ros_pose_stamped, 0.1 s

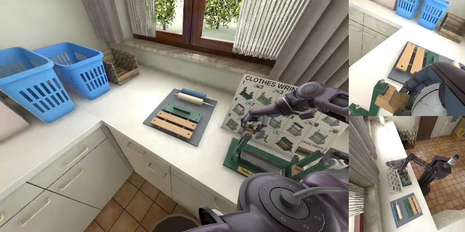R 249 -441 172, -17 31 -94, 88 48 0, 20, tips 12 24 104, 19 56 105, 5 57 105, -8 36 47, -18 35 43. Base. Head -28 46. Camera 120 -42 563, 61 -32 -72, -47 -88 0
pose: {position: {x: 0.2486, y: -0.4415, z: 0.1721}, orientation: {x: -0.501, y: -0.847, z: -0.092, w: 0.154}}
gripper: {position: 0.0202}
thumb: {thumb_x: 0.0120, thumb_y: 0.0236, thumb_z: 0.1039}
index: {index_x: 0.0191, index_y: 0.0564, index_z: 0.1054}
middle: {middle_x: 0.0050, middle_y: 0.0565, middle_z: 0.1051}
ring: {ring_x: -0.0082, ring_y: 0.0363, ring_z: 0.0470}
little: {little_x: -0.0183, little_y: 0.0348, little_z: 0.0430}
base: {forward: 0.0000, left: 0.0000, turn_left: 0.000}
head: {pan: -0.487, tilt: 0.803}

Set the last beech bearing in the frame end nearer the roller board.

pose: {position: {x: 0.2488, y: -0.4414, z: 0.1593}, orientation: {x: -0.497, y: -0.839, z: -0.112, w: 0.193}}
gripper: {position: 0.0050}
thumb: {thumb_x: 0.0139, thumb_y: 0.0422, thumb_z: 0.0979}
index: {index_x: 0.0181, index_y: 0.0453, index_z: 0.1023}
middle: {middle_x: 0.0048, middle_y: 0.0459, middle_z: 0.1010}
ring: {ring_x: -0.0083, ring_y: 0.0365, ring_z: 0.0468}
little: {little_x: -0.0180, little_y: 0.0348, little_z: 0.0431}
